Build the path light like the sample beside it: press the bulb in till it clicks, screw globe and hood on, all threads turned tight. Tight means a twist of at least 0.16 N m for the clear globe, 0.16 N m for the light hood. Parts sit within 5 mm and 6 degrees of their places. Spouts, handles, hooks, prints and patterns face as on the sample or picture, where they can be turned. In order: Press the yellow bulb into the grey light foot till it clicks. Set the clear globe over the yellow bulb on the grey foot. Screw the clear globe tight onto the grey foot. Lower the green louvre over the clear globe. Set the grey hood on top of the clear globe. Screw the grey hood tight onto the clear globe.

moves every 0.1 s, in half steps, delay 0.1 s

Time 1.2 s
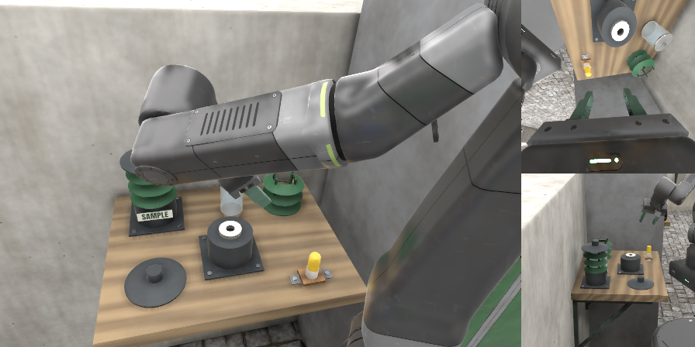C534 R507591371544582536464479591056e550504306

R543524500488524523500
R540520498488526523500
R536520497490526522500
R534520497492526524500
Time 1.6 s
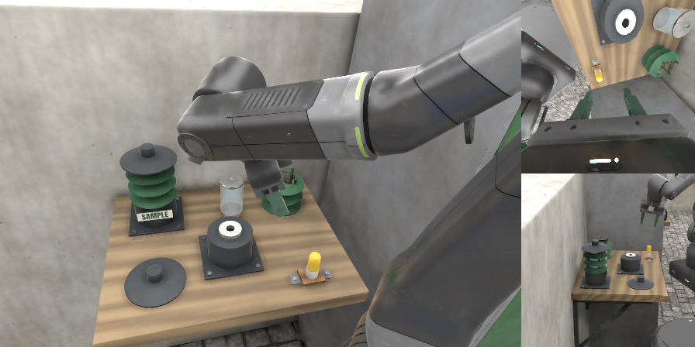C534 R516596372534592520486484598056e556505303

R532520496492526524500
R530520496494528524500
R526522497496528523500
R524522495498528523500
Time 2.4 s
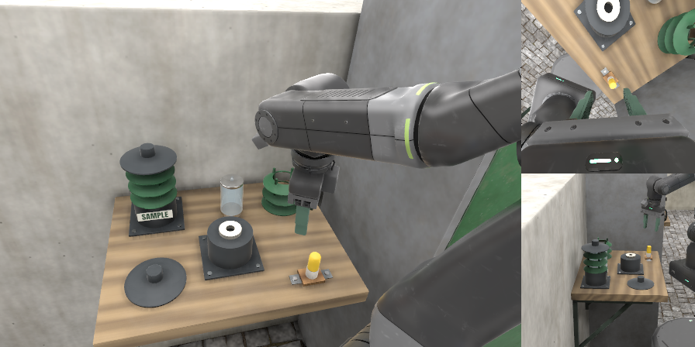C534 R528607370503600507533492594056e561506292

R520532500504530520500
R521534502506530519500
R521536504508530519500
R523540504508530519500
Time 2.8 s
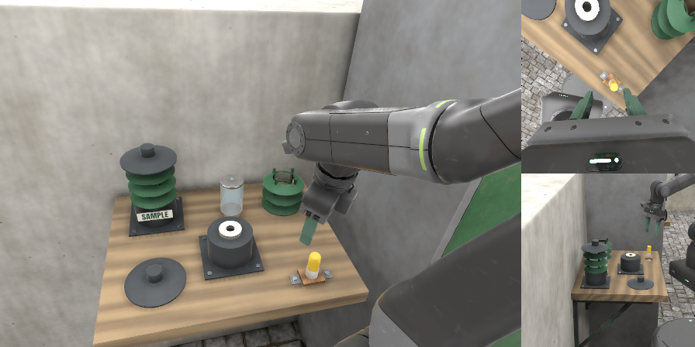C534 R533614370490599512555495583056e560506289

R524542506507530517500
R522542506507528513500
R517536503506522511500
R513528502505516507500
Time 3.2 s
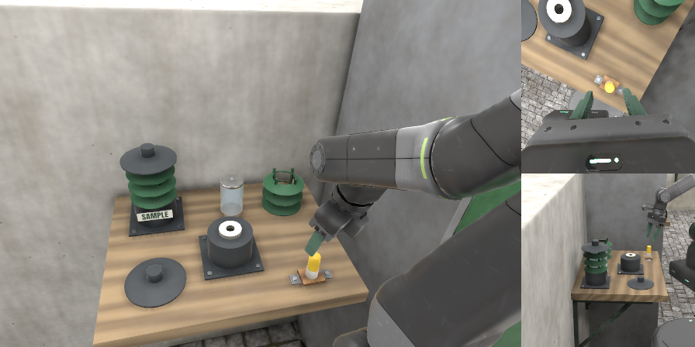C534 R538623371481596521572499569056e556506290

R509516502503510504500
hold
hold
R498502500
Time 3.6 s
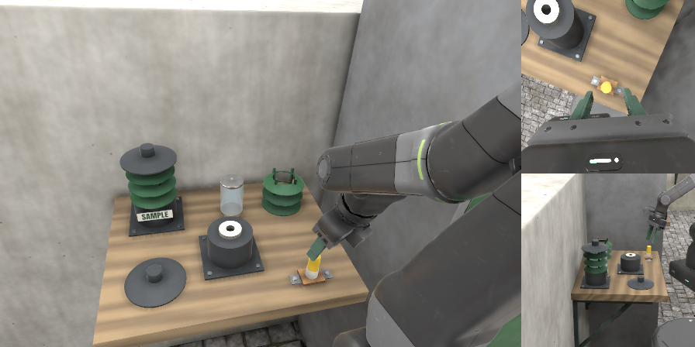C534 R539626372480595523576500565056e554505292

R494522501
R488544502
R487562507
R489572508
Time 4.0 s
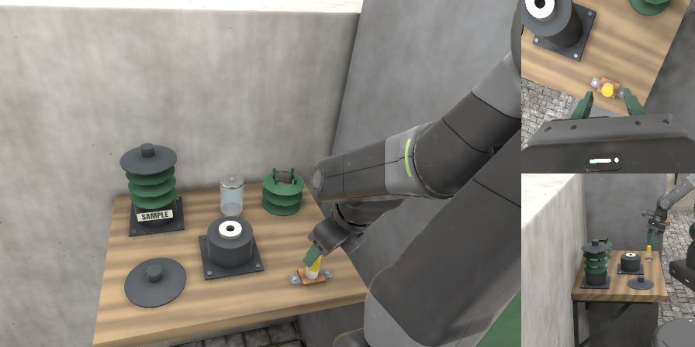C534 R538633372480595523576500565056e553505298

R493560507
R496540503
R498520500
R500506500
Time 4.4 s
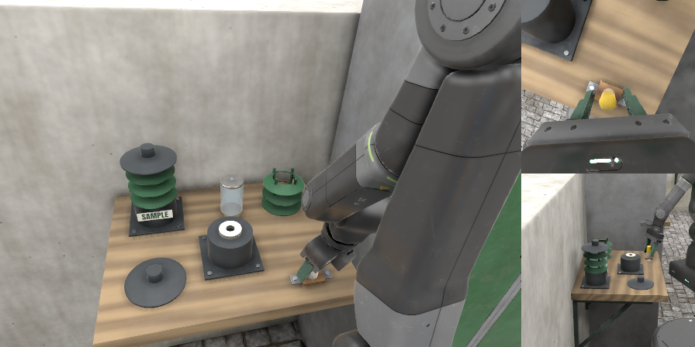C534 R537645373480595523576500565056e546505318

hold
R500498500500500502460
R500498500500500500460
R500500500500500500460
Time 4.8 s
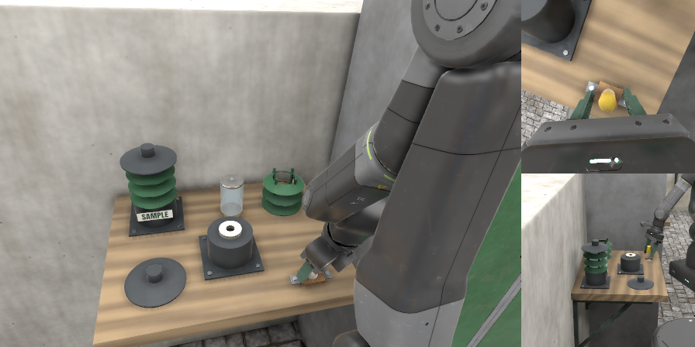C534 R537645374480595524576500565056e546505320

hold
hold
R500498498500500500461
hold
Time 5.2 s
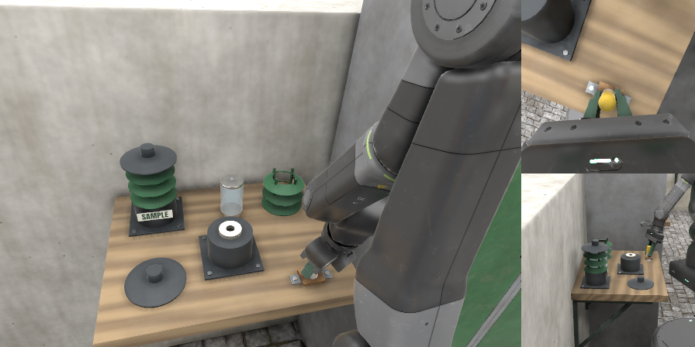C534 R537645374480595524576500565024e546505320

R500500500
hold
hold
hold
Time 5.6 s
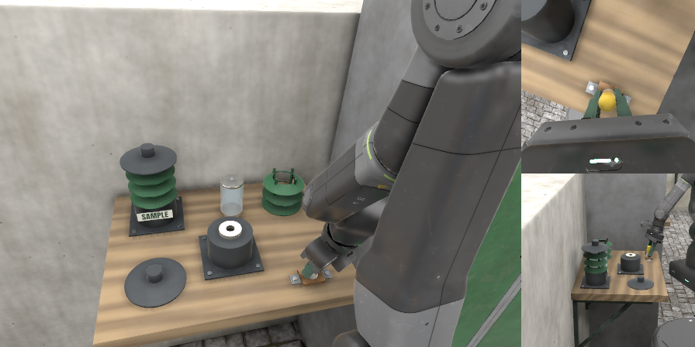C534 R537645374480595524576500565024e546505320

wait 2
R498480498500496500500
R492458502500494500500
R471442508500494500500
R448436514500494500500
